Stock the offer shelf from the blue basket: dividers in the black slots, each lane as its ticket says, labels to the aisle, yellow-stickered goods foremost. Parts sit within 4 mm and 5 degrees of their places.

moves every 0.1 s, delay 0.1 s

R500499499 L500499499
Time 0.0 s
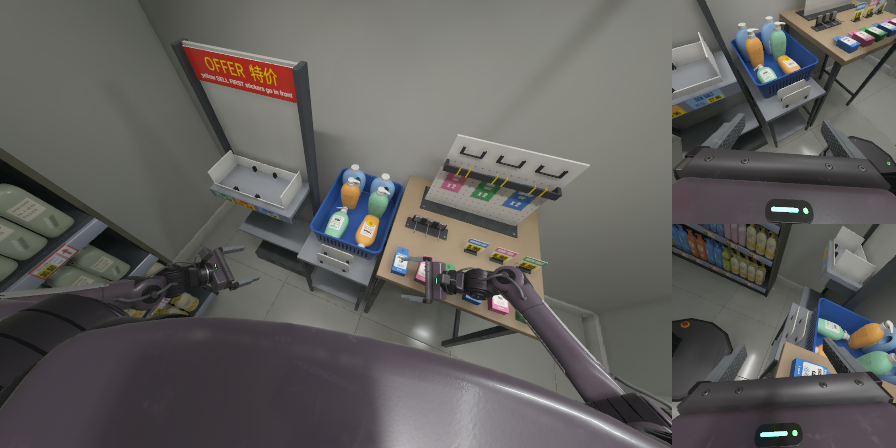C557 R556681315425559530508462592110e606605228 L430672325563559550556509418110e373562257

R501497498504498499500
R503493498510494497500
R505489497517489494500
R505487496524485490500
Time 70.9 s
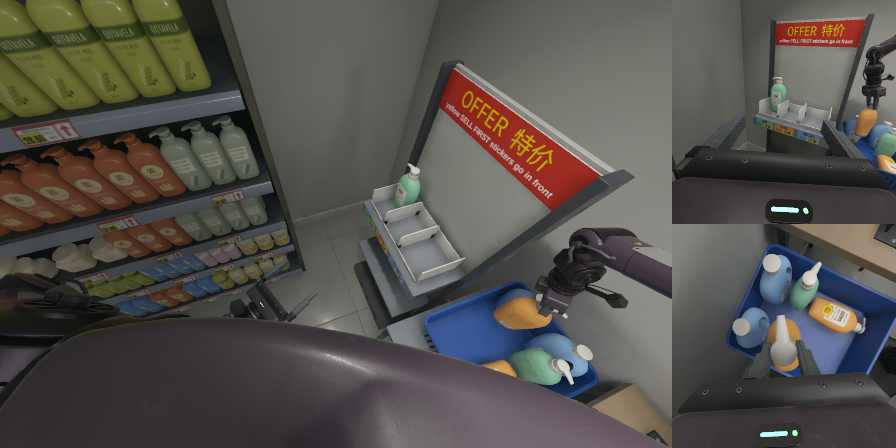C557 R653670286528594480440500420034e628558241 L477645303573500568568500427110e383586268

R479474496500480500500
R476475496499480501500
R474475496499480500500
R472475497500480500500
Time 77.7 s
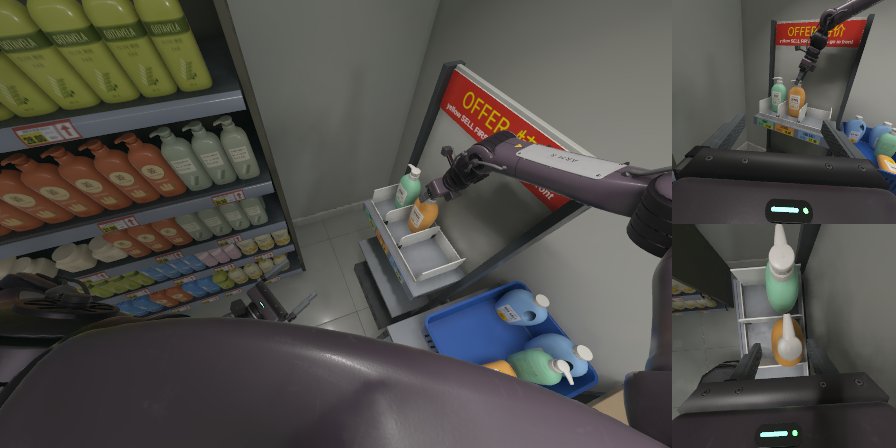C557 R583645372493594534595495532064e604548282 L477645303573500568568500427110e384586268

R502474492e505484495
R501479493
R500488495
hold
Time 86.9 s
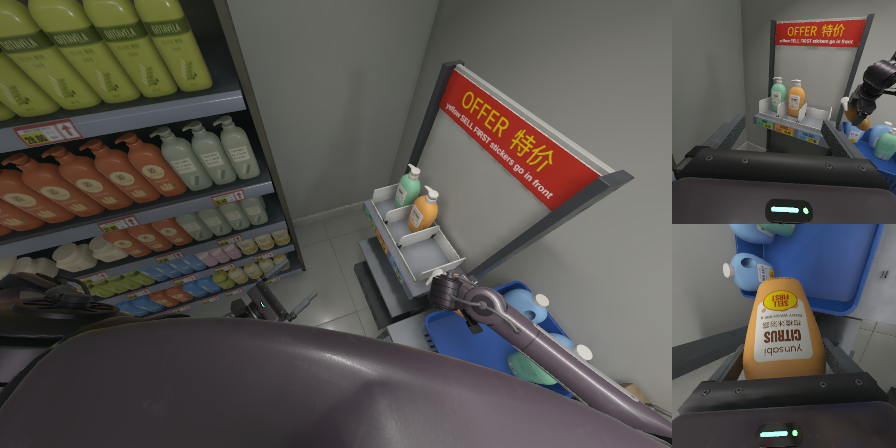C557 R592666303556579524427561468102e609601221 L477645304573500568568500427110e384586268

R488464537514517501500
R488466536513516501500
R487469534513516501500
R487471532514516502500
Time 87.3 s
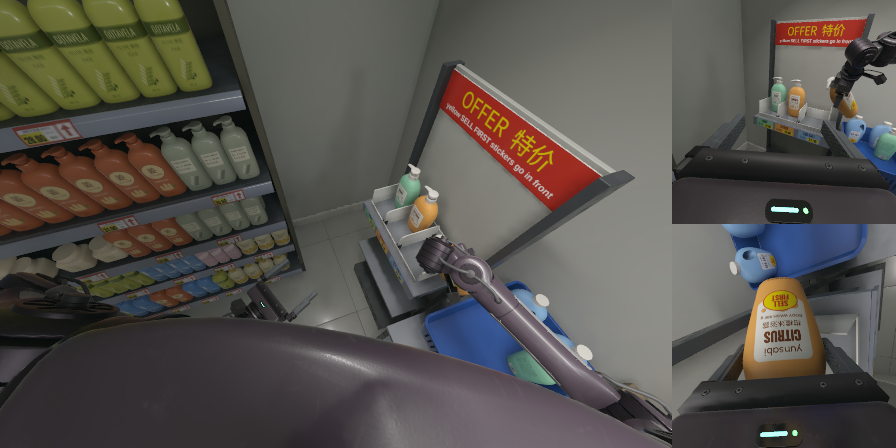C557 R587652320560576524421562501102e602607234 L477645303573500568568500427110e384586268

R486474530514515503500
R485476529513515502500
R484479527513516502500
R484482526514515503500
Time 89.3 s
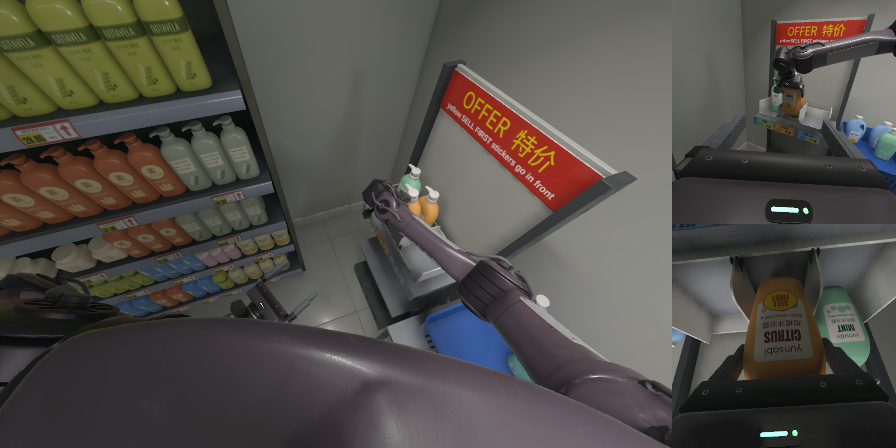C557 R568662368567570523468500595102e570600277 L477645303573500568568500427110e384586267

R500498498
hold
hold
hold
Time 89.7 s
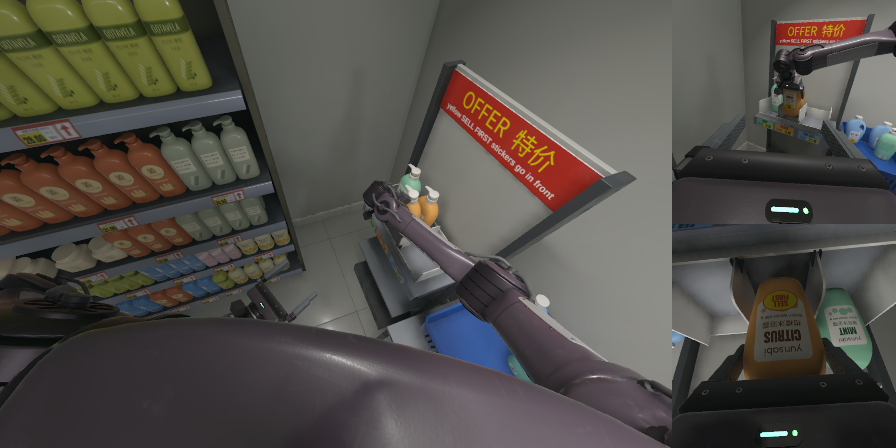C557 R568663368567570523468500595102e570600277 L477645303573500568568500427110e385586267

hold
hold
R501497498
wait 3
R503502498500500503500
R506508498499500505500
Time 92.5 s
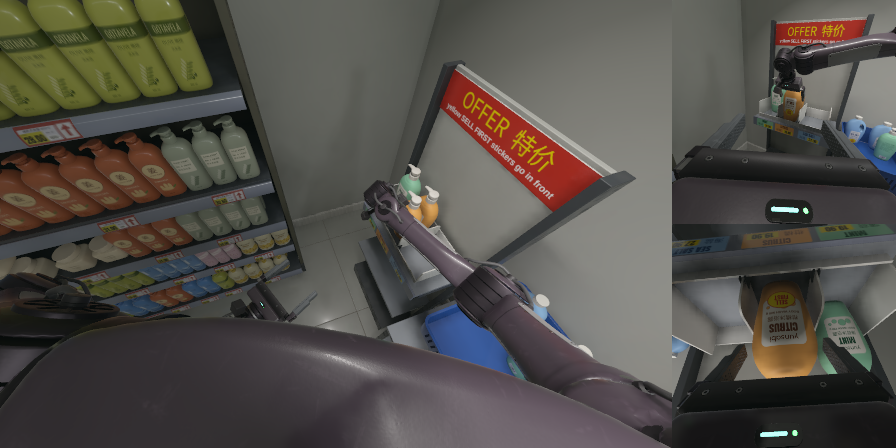C557 R562662366561576521467499595110e570602275 L478645303573500568568500427110e385586268

R492487496
hold
hold
hold
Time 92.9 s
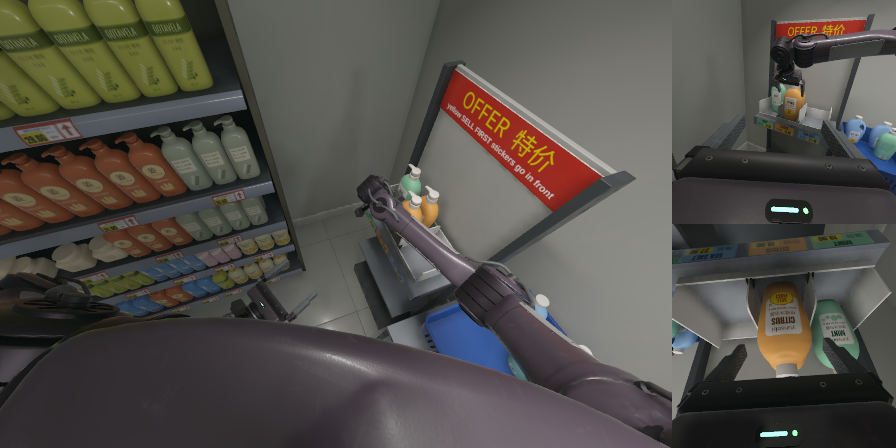C557 R559658365561576521468500595110e570602275 L478645303573500568568500427110e385586268

R501499498
hold
R500496494498498500500
R500490488494494499500
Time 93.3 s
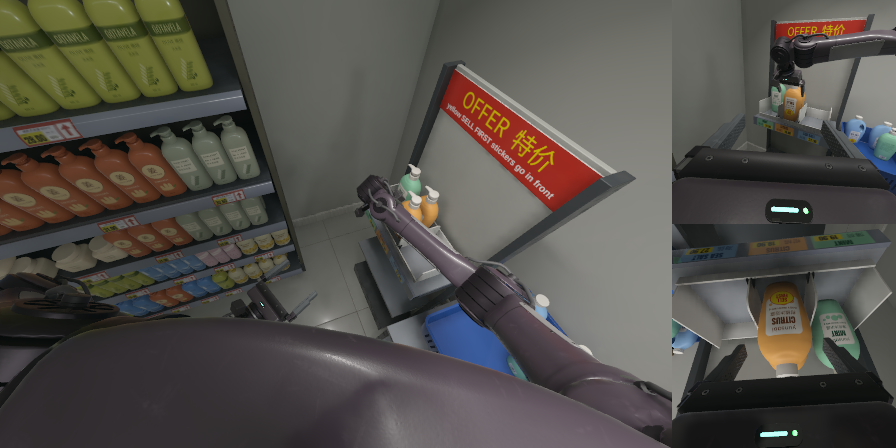C557 R559657364561577521466501594110e571602275 L478645303573500568568499427110e385586268

R504486477491491498460
R511487463491488496460
R519491452491487494460
R526495446492487493460e540508462
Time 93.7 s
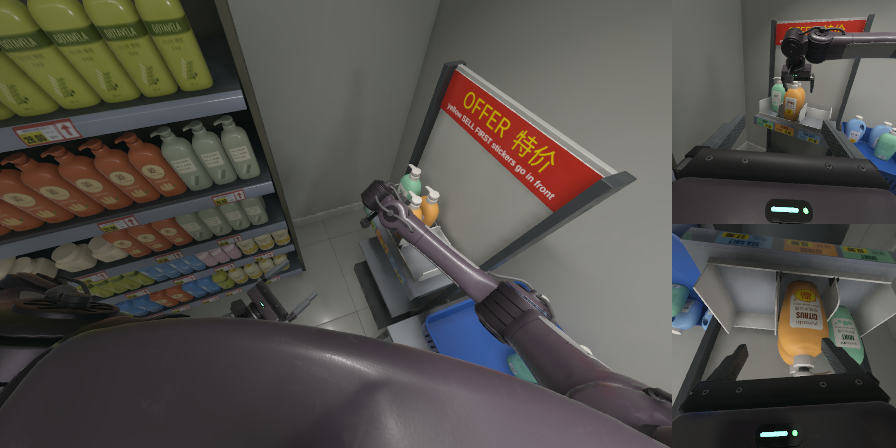C557 R563652350562576521451516586091e584605265 L478645303573500568568500427110e385586268

R532500446492487494462
R536505448492488494500
R538509452492489494500
R540513454492490495500
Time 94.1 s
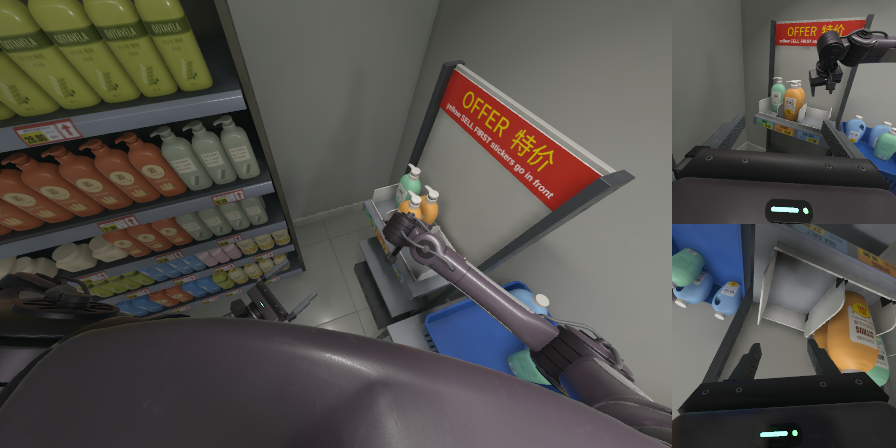C557 R578653327564573525438530572053e602604246 L477645303573500568568500427110e384586268

R542515456492491496500
R544515458492492497500
R545516459491493498500
R545518460491493498500
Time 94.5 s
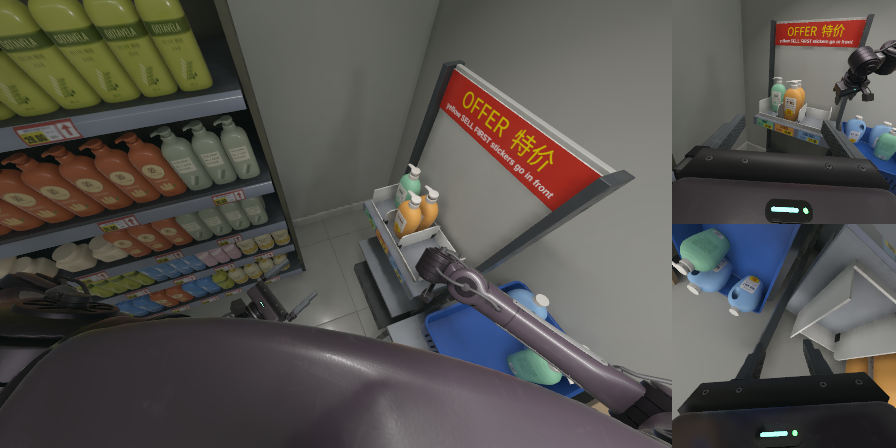C557 R599662306564573523430543557053e614596226 L477645304573500568568500427110e384586269

R545518461491492499500
R546518463490493500500
R546518464489493501500
R547518464488493501500e498488465
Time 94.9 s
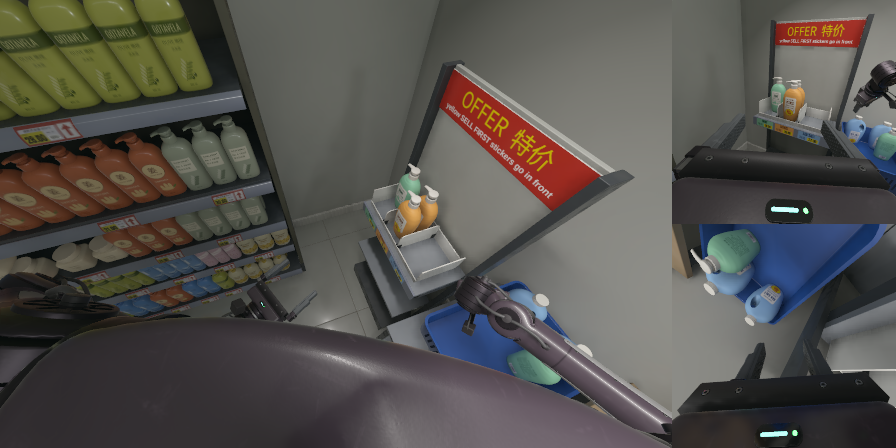C557 R617669292561577520424549543053e617588207 L477645304573500568568500427110e384586269

R548517464487494502500e497490472
R549516465486494504500e494495477
R550516466484494507500e492502485
R552513467481495509500e493509497
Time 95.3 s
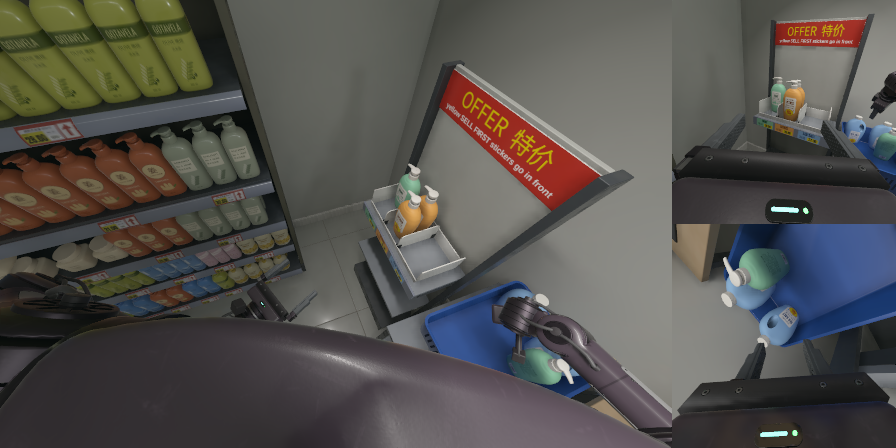C557 R639677277554584508417551523053e615585197 L477645304573500568568500427110e384586269

R551511469478495512500e495516513
R548508472475495515500e500519532
R541504476475495516500e502519545
R530503482478496516500e500518549
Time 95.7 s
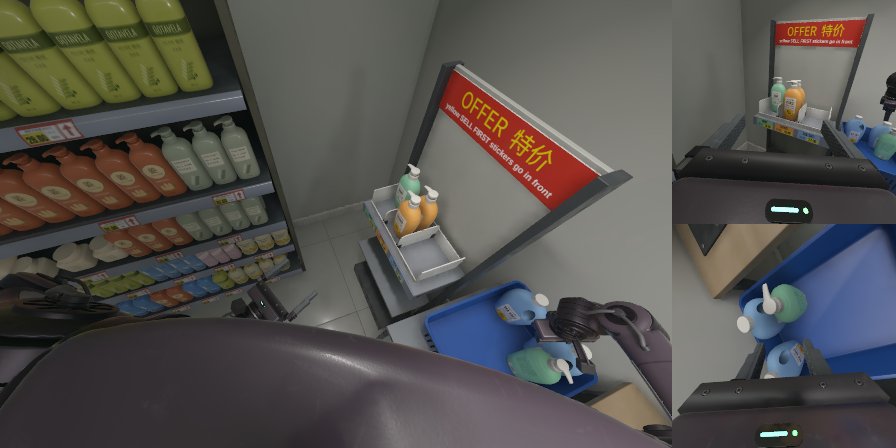C557 R661681264535592480407536500053e615592209 L477645304573500568568500427110e384586269

R522503487481496515500e501510553
R517504490483495514500e502501555
R515506491484494514500e500497555
R509508492487493512500e498496545
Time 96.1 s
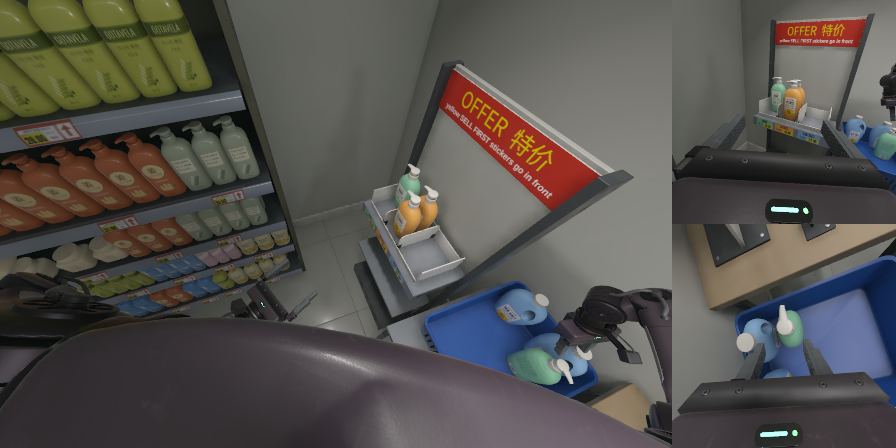C557 R669684259515589458401510487053e615594232 L477645304573500568568500427110e384586269

R503508494492494508500
R502505496496496504500
R500502497498498501500
R500500498
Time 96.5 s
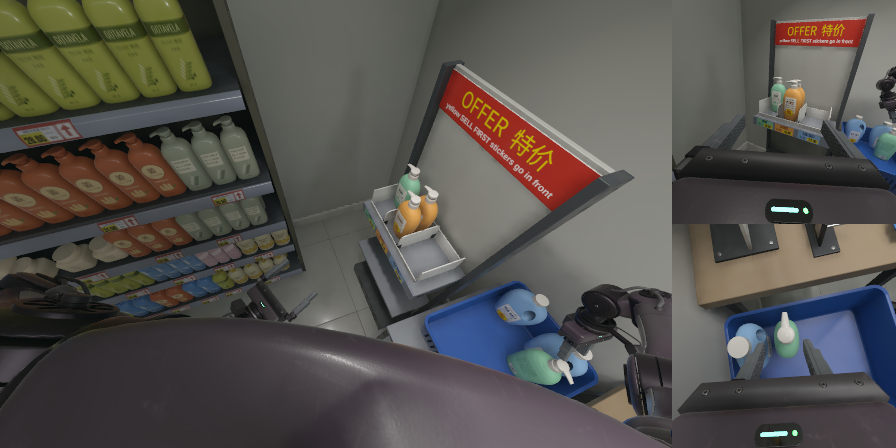C557 R670687257510587451402500480053e615592240 L477645303573500568568500427110e384586268

hold
R499499500500500500500
hold
hold
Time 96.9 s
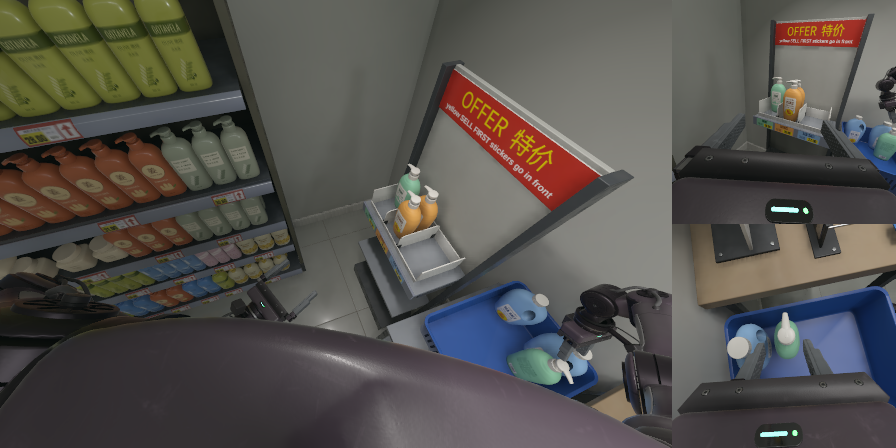C557 R671687257510587451402500480053e615592241 L477645304573500568568500427110e384586268

R499507495
R499517491500501500500
R499522489
R499523490
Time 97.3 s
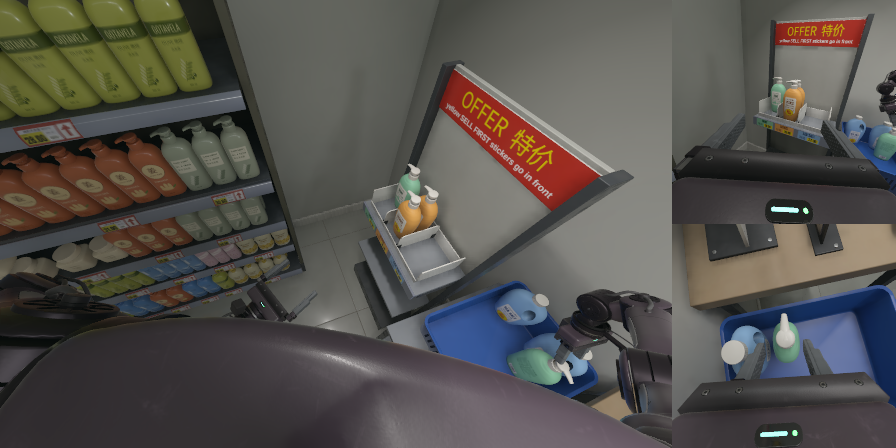C557 R671694254509587451402499481053e613593243 L477645304573500568568500427110e384586269

R500521491e493506506
R500519492e493507505
R500516492500501499500e493506504
R500513495e493505504
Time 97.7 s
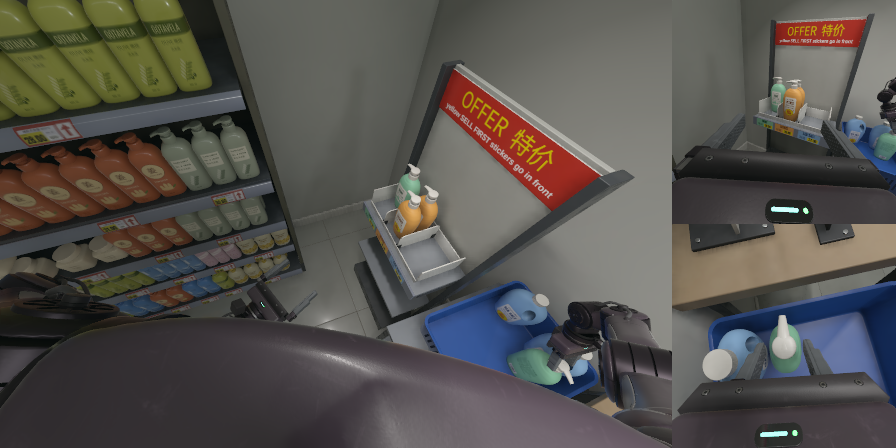C557 R671703251509587451402499482053e610596245 L477645304573500568568500427110e384586268

R500507496e496503503
Re499501501
hold
R499498499500499500460
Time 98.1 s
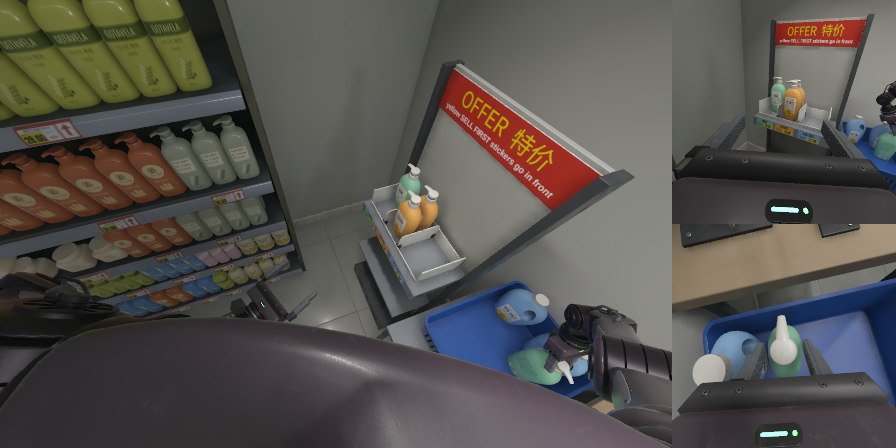C557 R671705250509587451402500482053e609597246 L477645304573500568568500427110e384586268

R499498499500500500460
R499498499500500499460
hold
R499499499
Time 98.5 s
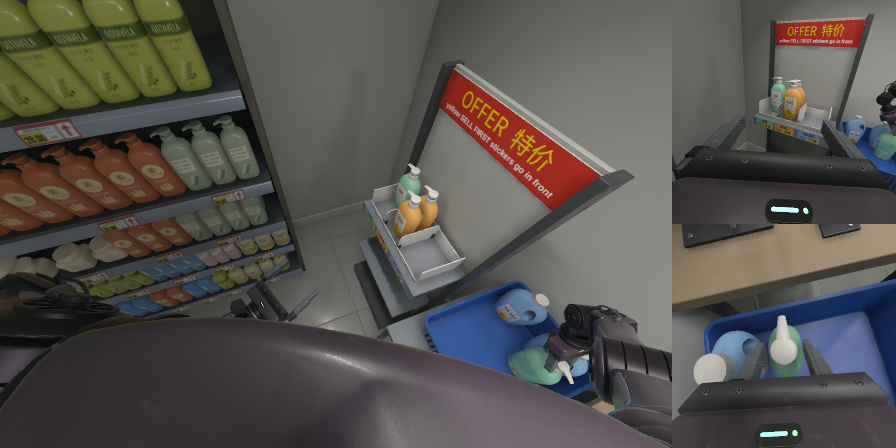C557 R671705250510586451402500481044e609597245 L477645304573500568568500427110e384586269

R499499499501500500460
R499499500501500500490
R499499500500500500490
R499499500500500500490
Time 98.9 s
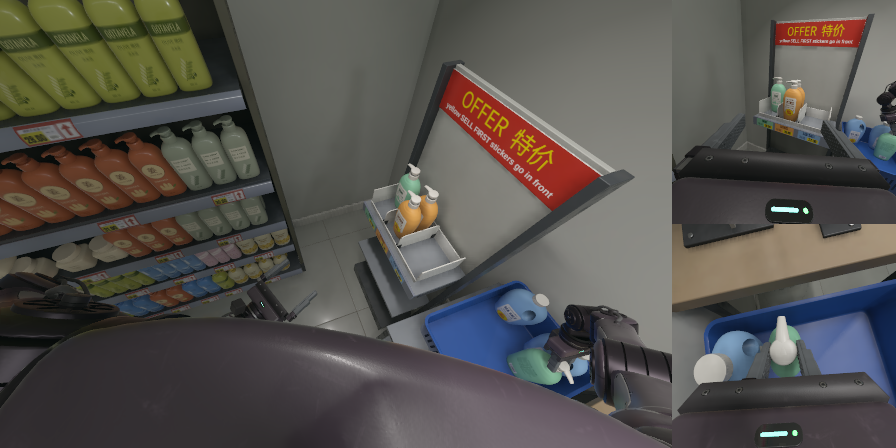C557 R671705250510586451402500481034e609597245 L477645304573500568568500427110e384586269

hold
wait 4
R499492500500496500500e502503485
R498484501500491500500e503507468
R497475500500487500500e504505459
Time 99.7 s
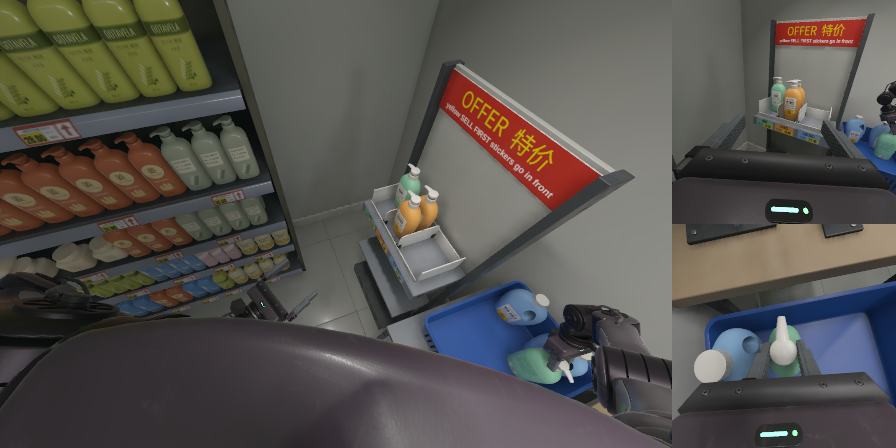C557 R670703250513587452403500474034e609599238 L477645303573500568568500427110e383586268

R493467503500483500500
R489466505500480499500
R487468507500479499500
R486471509499479499500
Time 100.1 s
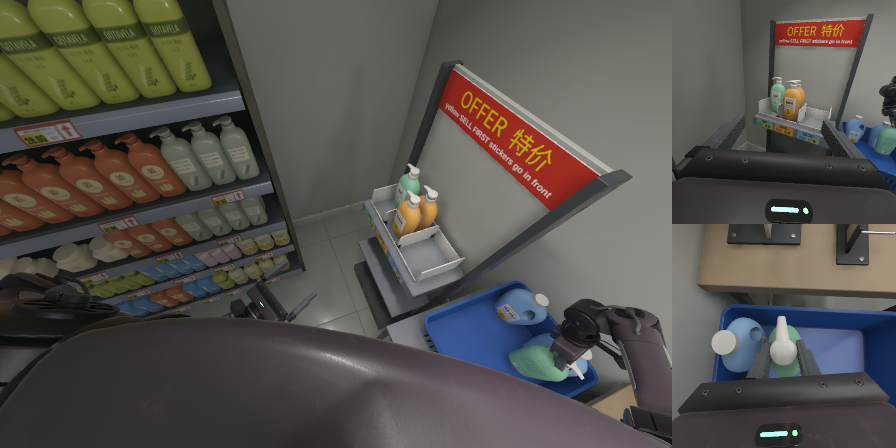C557 R666691253526587458415500448034e610599221 L477645304573500568568500427110e384586269

R486473510499479499500
R484474510500479499500
R483474511500479500500
R482474512499479499500
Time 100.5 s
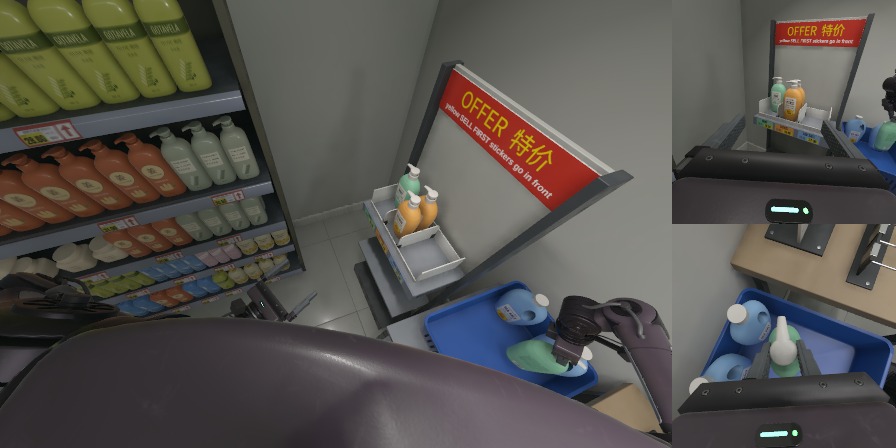C557 R659681258538587469436500423034e612595210 L477645304573500568568500427110e383586268

R481475513500479499500
R479476514500479500500e511481488
R478476514500479500500
R477476515500479499500
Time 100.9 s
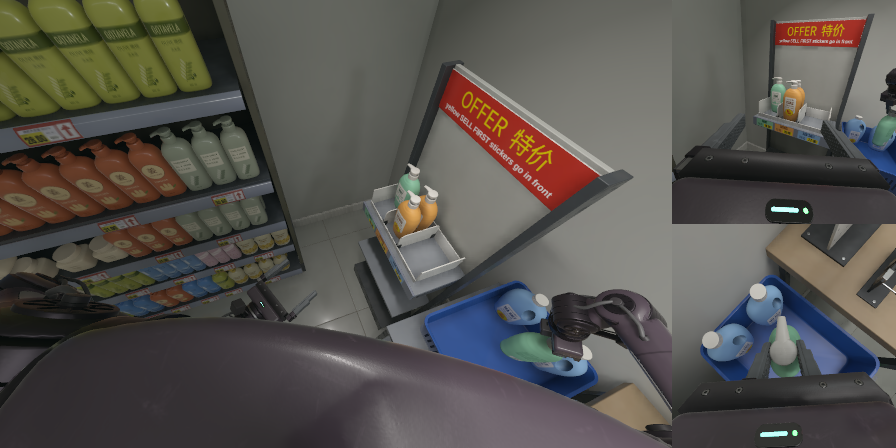C557 R650672264546587483465500406034e616587204 L477645304573500568568500427110e384586269

R476476515500479499500
R475476516500479500500
R474476517500479500500
R473476518500479499500
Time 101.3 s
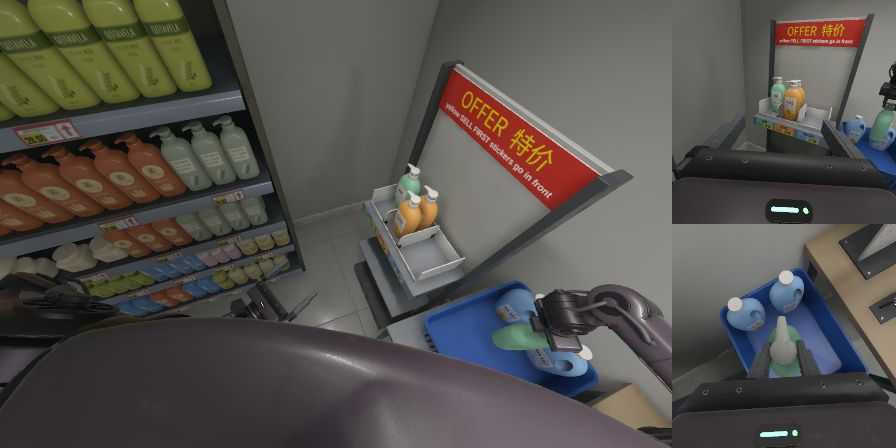C557 R640663272550587499497500400034e620578202 L477645304573500568568500427110e384586269

R472476518500479499500
R471475518500479499500
R470475520501479500500
R469475521501479500500
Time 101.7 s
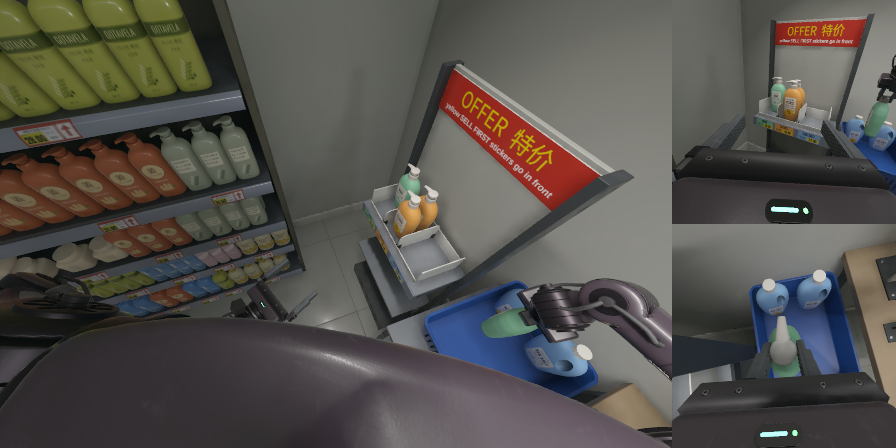C557 R628653281548587515530500405034e623572203 L477645304573500568568500427110e384586268

R468474522500479499500
R466473524500479499500
R464472526501479500500e504501519
R463472527501480500500e505502524
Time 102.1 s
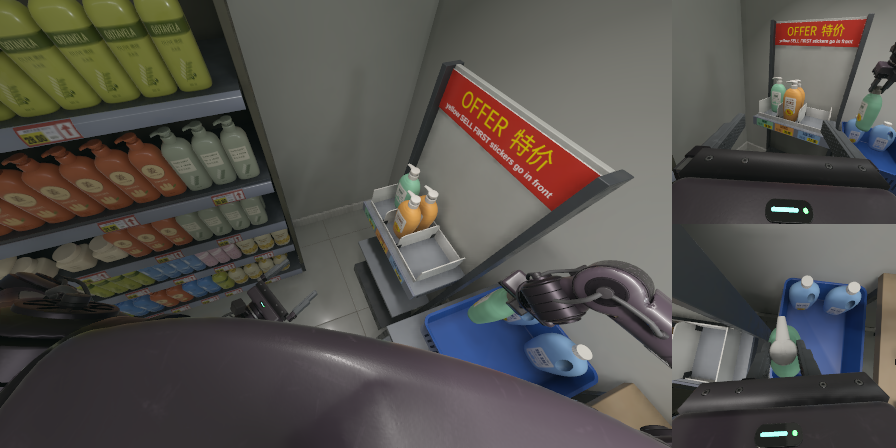C557 R613642292540587529559500419034e625571209 L477645304573500568568500427110e384586268

R464473526501481500500e502507527
R469476523501484500500e503505526
R474480519501487500500e505494526
R478482516501489500500e506486525
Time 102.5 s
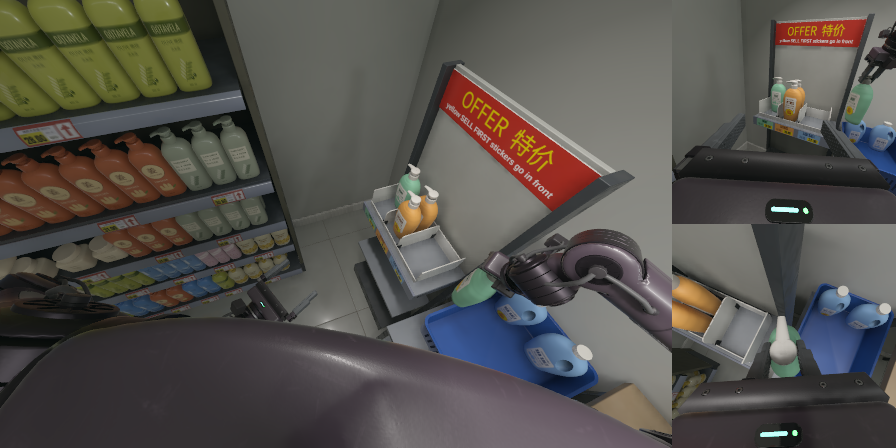C557 R600634302532587538578500437034e627572221 L477645303573500568568500427110e384586268

R479482516501490500500e505485525
R479482516501490500500e504484525
R479481517501490500500e502486525
R479481517501490500500e500487525
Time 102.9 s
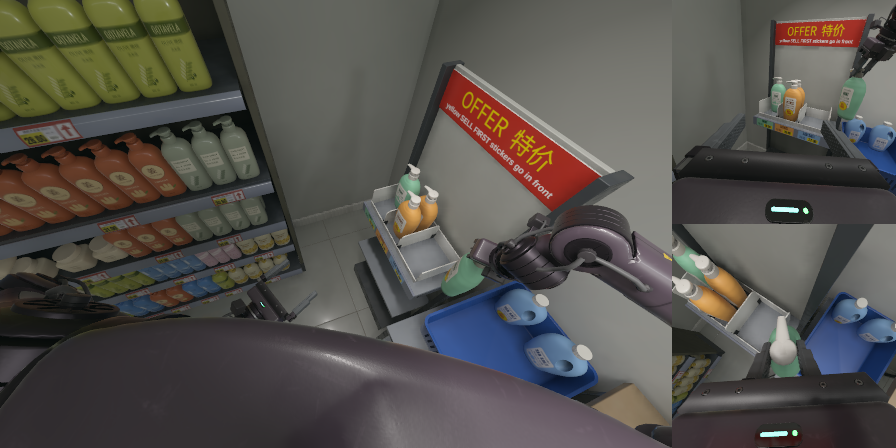C557 R591628310525587543587500450034e628565232 L477645303573500568568500427110e384586268

R476480520501489499500e500487529
R470476526502486499500e496486534
R465472532502484500500e493485537
R462471534501484501500e491482538
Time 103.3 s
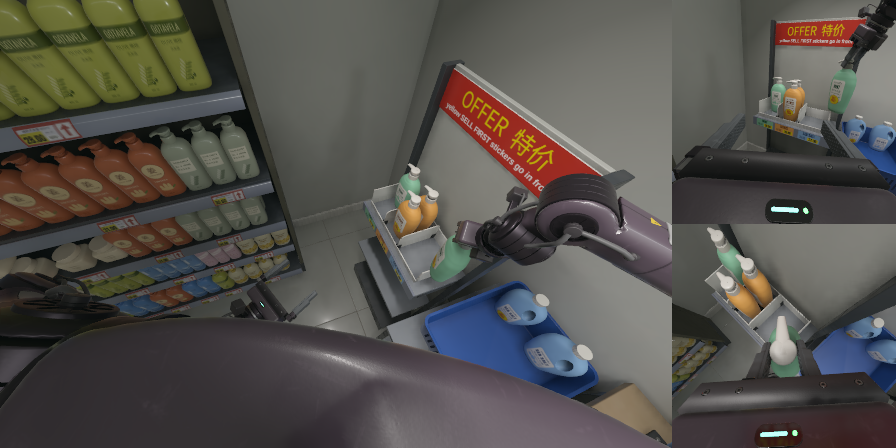C557 R578619321515587547595500469034e627559246 L477645303573500568568500427110e384586268

R462471535501484500500e488477539
R463472536502484500500e484474536
R464472537502485500500e483472534 Le499499499
R467472538501486500500e480468532
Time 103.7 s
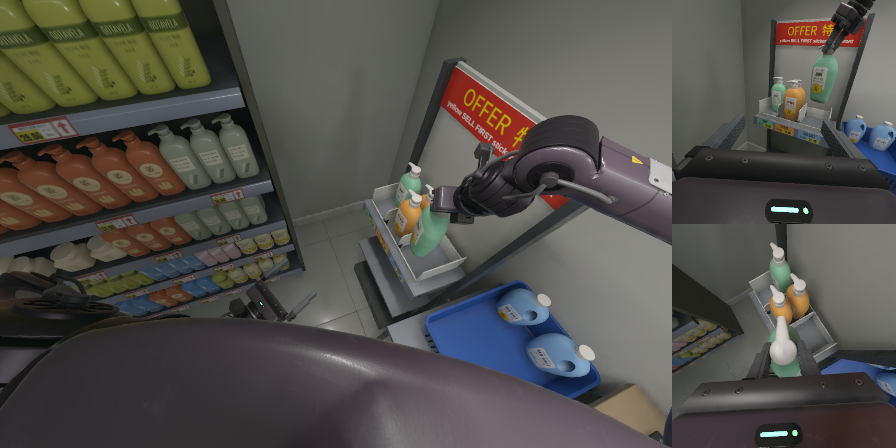C557 R563608337503587549600500493034e621547262 L477644303573500568568500427110e384585267

R468474540501486500500e478472530
R471478540501487500500e476485529
R473479543502488500500
R476483546502489500500
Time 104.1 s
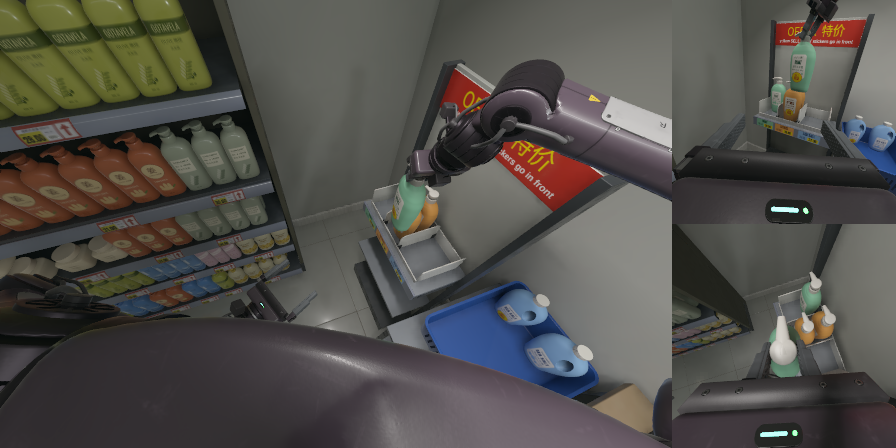C557 R549601357493587549599500514034e610540276 L477645303573500568568500427110e384586267

R481489547501490501500
R488497549501492501500
R496509547501494500500
R504522541501495500500
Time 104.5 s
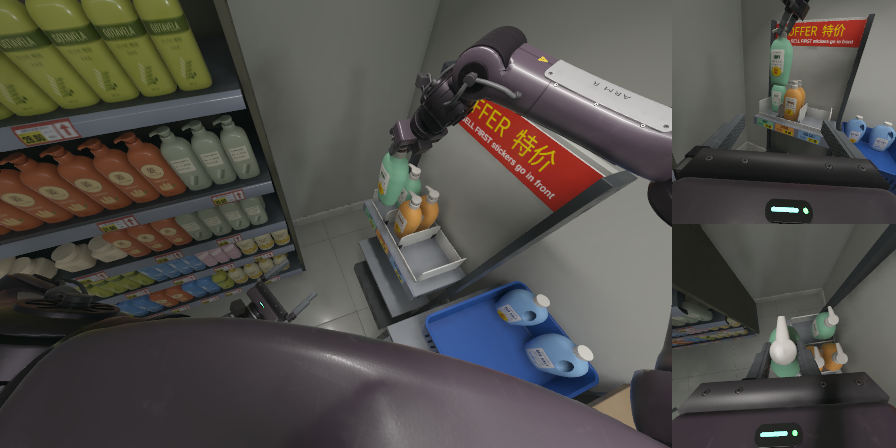C557 R543601379486587548596500527034e597540286 L477645303573500568568500427110e384586267

R510532534501497500500
R515540526501498500500
R517544519
R519546513501500501500
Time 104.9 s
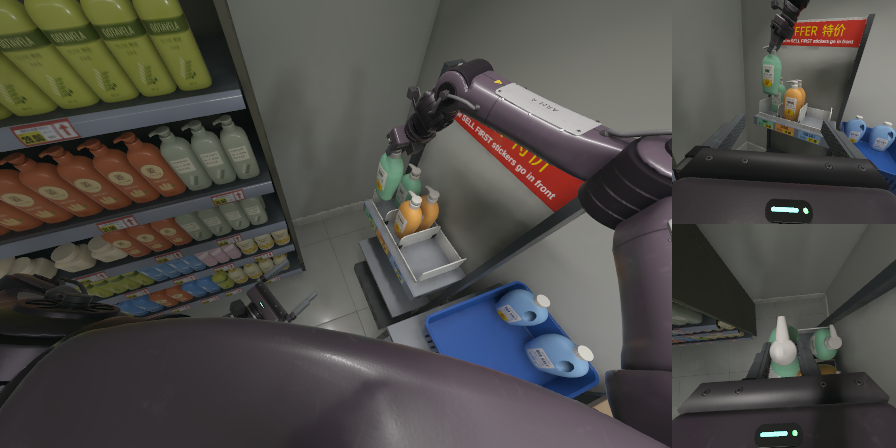C557 R548620393484587547595500531034e589549291 L477645303573500568568500427110e384586267

R518543509
R515537505501500500500
R512529501
R508518499
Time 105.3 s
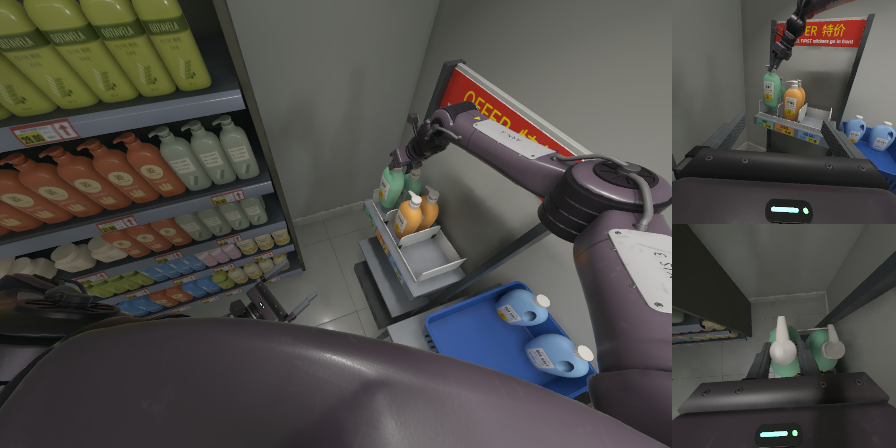C557 R554638397484586548595500532034e584558293 L477645302573500568568500427110e384586266

R506509498
R503502497
hold
R501497497
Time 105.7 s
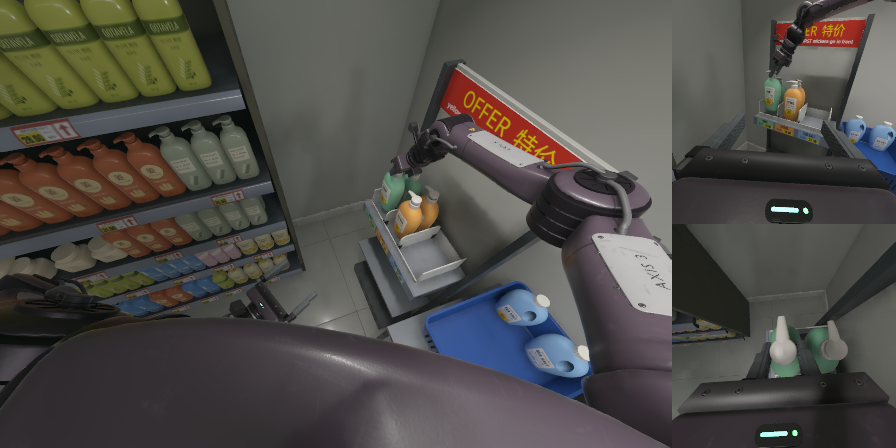C557 R556641397484586548595500531034e583560293 L477645302573500568568500427110e384586267

hold
hold
hold
R504502498500499500500
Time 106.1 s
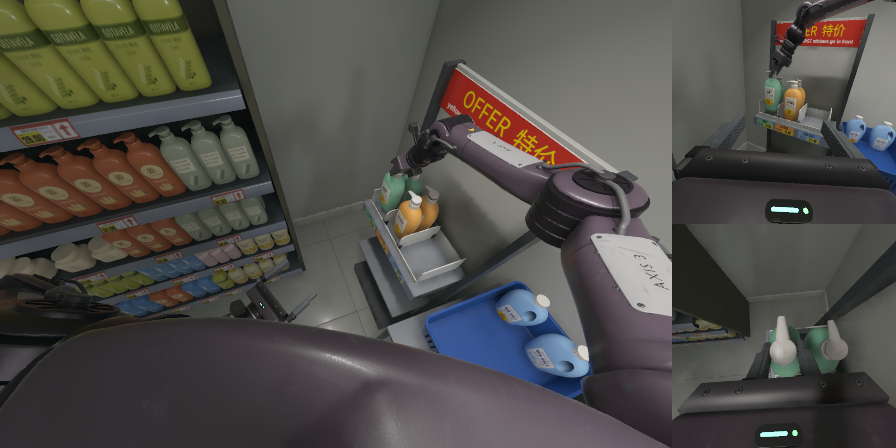C557 R555642397484586548595500531034e583560293 L477645303573500568568499427110e384586267

R507509498
R506511497499499500500
R504509497
R502507497
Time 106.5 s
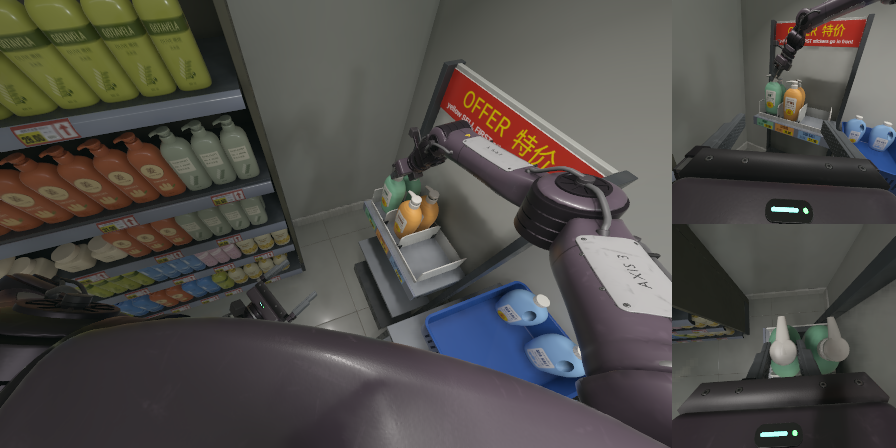C557 R558648398483587546594501533034e579563294 L477645303573500568568499427110e384586267

R501506497
R500502497
R501499497
hold
